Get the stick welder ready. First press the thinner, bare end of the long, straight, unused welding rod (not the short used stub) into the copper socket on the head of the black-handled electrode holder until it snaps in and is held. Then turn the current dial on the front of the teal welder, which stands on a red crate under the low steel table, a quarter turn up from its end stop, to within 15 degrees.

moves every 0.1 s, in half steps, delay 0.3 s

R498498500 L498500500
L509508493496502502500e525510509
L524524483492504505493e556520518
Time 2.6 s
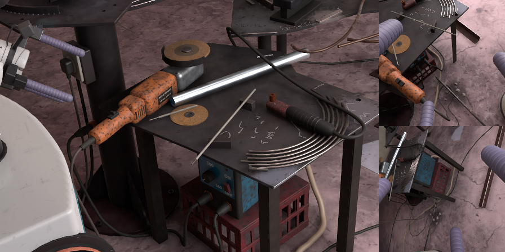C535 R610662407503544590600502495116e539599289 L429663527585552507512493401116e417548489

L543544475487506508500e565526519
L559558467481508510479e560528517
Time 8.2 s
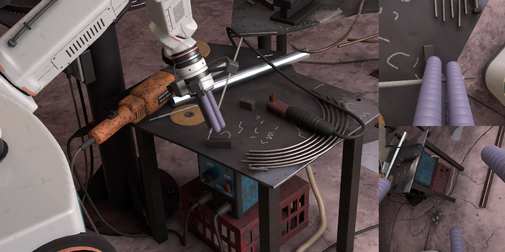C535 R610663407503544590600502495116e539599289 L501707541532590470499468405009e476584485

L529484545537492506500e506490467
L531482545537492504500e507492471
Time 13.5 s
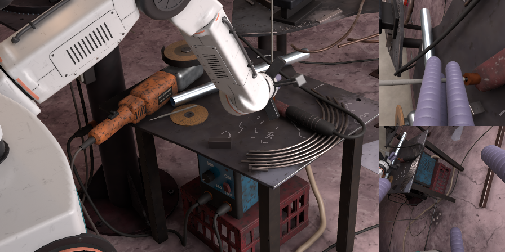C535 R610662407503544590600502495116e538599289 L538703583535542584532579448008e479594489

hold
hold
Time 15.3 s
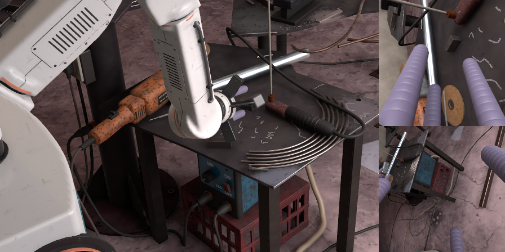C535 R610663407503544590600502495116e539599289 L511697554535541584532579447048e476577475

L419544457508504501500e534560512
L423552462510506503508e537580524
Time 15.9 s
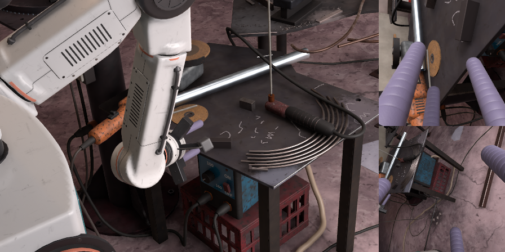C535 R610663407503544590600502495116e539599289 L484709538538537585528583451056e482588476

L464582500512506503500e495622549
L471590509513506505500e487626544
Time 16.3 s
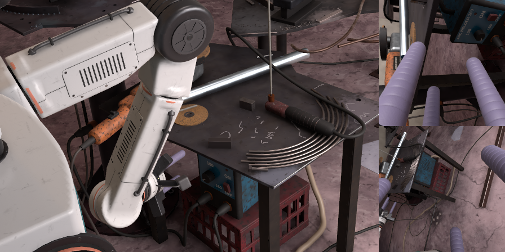C535 R610662407503544590600502495116e539599289 L474726535541530586524587458056e486613488

L501588540513508505500
L510586549511508505500
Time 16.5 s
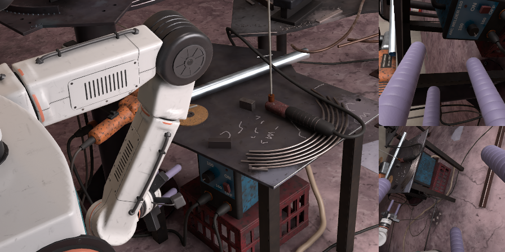C535 R610663407503544590600502495116e538599289 L471737537542527586521590462056e484628493

L519576558510506503500
L526566566510506503500
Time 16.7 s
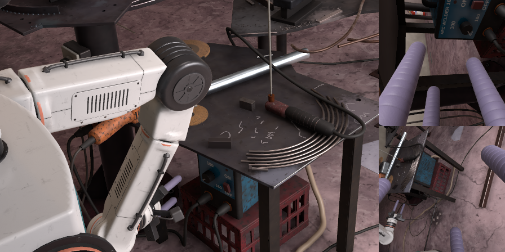C535 R610662407503544590600502495116e539599289 L471747541545523586519592466056e483640493

L533556575509506505500
L537544580507506505500
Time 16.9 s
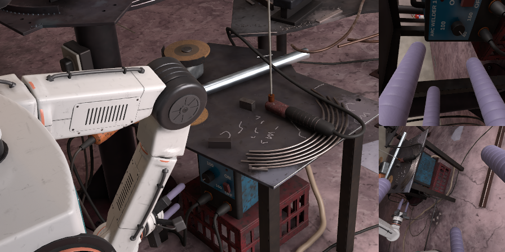C535 R610663407503544590600502495116e539599289 L472756547547519586517594470056e480651494

L534530573504504504500
L529516557
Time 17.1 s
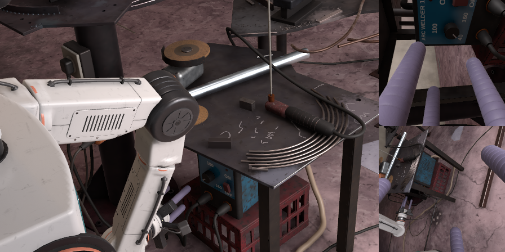C535 R610662407503544590600502495116e539599289 L476763554549516586515595474056e476659496

L518504536
L508500513
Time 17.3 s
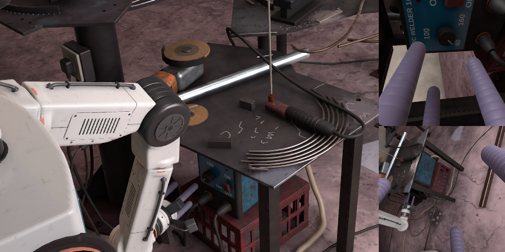C535 R610662407503544590600502495116e539599289 L480768563551514585513596477056e472664499

hold
L500498500
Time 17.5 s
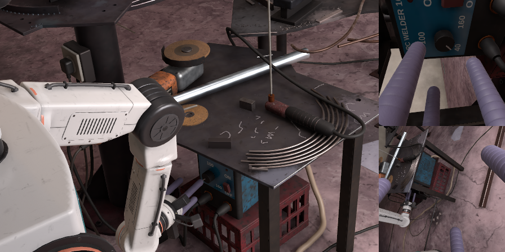C535 R610662407503544590600502495116e539599289 L483769569551513585512597477056e469665501

hold
hold
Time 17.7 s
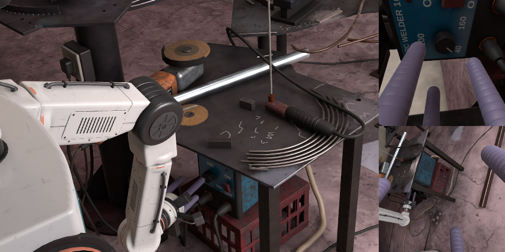C535 R610662407503544590600502495116e539599289 L483770569551514585512597477056e468665502

L512508517506510495500
L524514534509520491500
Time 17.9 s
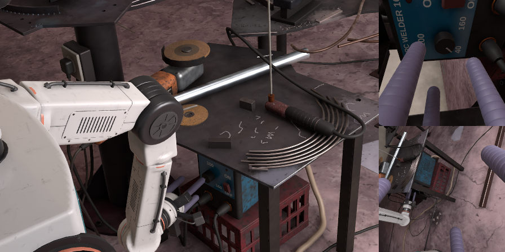C535 R610662407503544590600502495116e539599289 L483769570551514585512597477056e468665502

L531514539511524491500
L534508536511524491500
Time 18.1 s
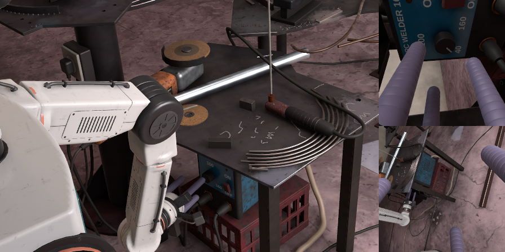C535 R610662407503544590600502495116e539599289 L484770570552513585512597477056e468665502

L530504531509520493500
L523500524508514495500
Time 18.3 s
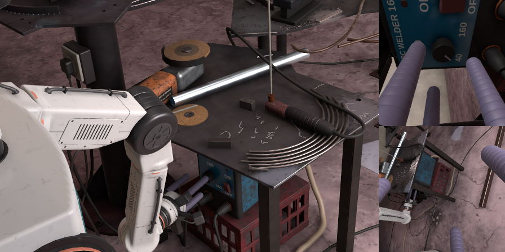C535 R610663407503544590600502495116e539599289 L487771575559508580514597480056e465670502

L513498511504508498500
hold
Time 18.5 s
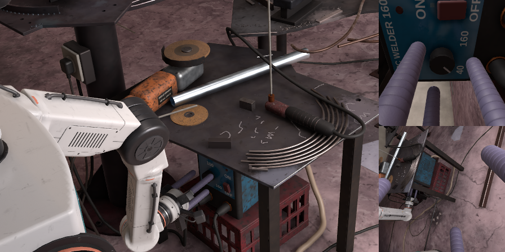C535 R610662407503544590600502495116e539599289 L491772579566502575516597483056e460676502

hold
L500500500500500500460
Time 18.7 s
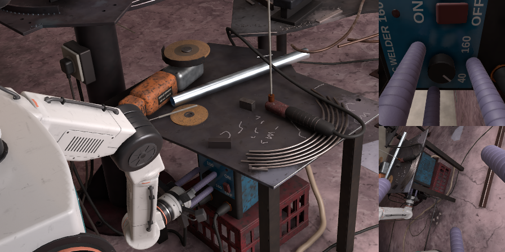C535 R610662407503544590600502495116e539599289 L493772581569499572517597485056e457680502

L500500500500500500460
L498498500498500500460
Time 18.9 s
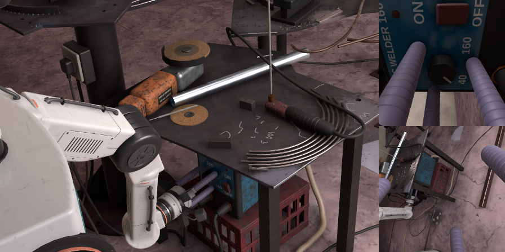C535 R610662407503544590600502495116e539599289 L493772581570499572517597485056e456681502

hold
L500498500500500500466
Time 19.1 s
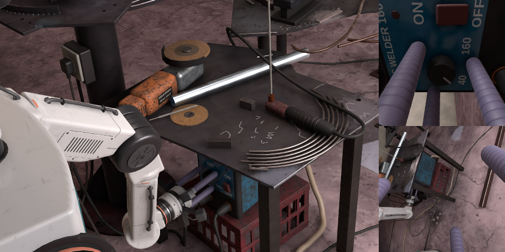C535 R610662407503544590600502495116e539599289 L493773581570500572516597485056e456681502

hold
hold
